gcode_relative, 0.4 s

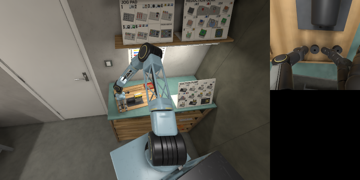R 703 2 912, 0 0 -100, -99 17 0, 36, tips 0 -31 176, 30 123 159, 0 28 178, -30 123 158. Camera 10 169 1915, 59 -29 -75, -44 -90 0

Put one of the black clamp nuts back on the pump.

G91 G1 X0.3 Y-0.3 Z-0.6 A0.0 B0.0 C0.0 S28.4
M100 (thumb) 0.0 3.6 0.3
M100 (middle) 0.0 -4.1 0.1
